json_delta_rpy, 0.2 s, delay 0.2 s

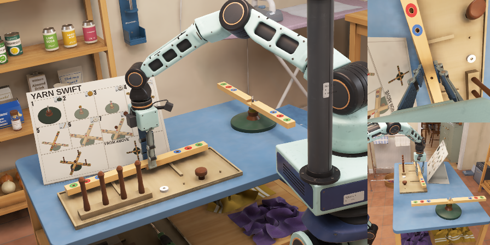R 487 432 871, 1 0 -100, -97 -23 -1, 31. Camera -1073 648 1677, 89 -19 -40, -25 -96 -9

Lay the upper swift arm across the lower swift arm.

{"arm": {"position": {"x": 12.3, "y": -29.4, "z": 27.8}, "rotation": {"roll": 0.0, "pitch": 0.2, "yaw": 0.0}, "grip": 0.00}}
